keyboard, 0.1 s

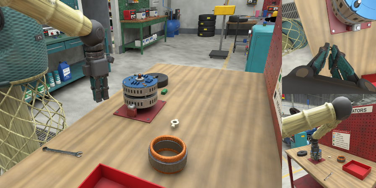R -166 319 680, 1 100 0, 61 -1 -80, 9. Camera 424, -2 42 91, 100 4 0

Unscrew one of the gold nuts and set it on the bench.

> a7 f20 s4 e2 x3
